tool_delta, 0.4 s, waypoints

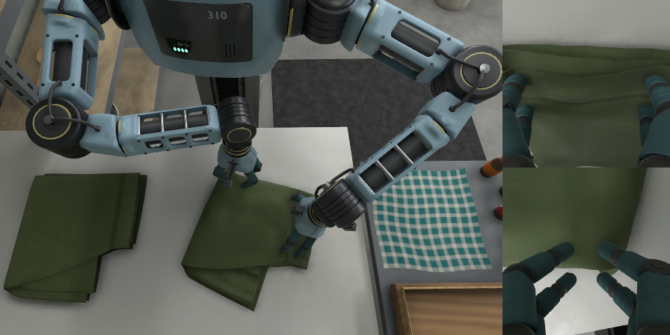R -36 725 300, -3 99 -10, -97 -1 24, 22, tips 18 -19 131, 19 19 131, -19 19 131, -19 -19 131. L 106 767 191, -24 97 6, -25 0 -97, 112, tips 19 66 131, 19 -66 130, -19 -66 131, -19 66 131. Base. Camera 790, 0 91 41, 100 0 0

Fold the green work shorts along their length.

R503501511500500500501t500500500i500501500m500500500r500499500 L501500502500500500489t500500500i500503502m500501500r500500500 B500500500
